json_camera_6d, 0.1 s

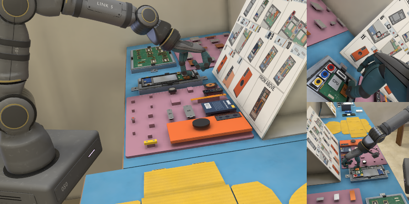R 128 -82 964, 27 88 38, 96 -25 -10, 16, tips 16 18 94, 15 56 91, 6 37 62. Base. Camera 352, -14 -91 -39
{"arm": {"position": [0.128, -0.082, 0.964], "rotation": [-0.010, -0.394, 0.919, 0.963, -0.253, -0.098], "gripper": 0.016, "thumb": [0.016, 0.018, 0.094], "index": [0.015, 0.056, 0.091], "middle": [0.006, 0.037, 0.062]}, "base": [0.000, 0.000, 0.000]}

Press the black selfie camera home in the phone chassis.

{"arm": {"position": [0.098, -0.085, 0.937], "rotation": [-0.027, -0.389, 0.921, 0.972, -0.225, -0.066], "gripper": 0.021, "thumb": [0.015, 0.018, 0.092], "index": [0.014, 0.058, 0.091], "middle": [0.006, 0.037, 0.062]}, "base": [0.000, 0.000, 0.000]}
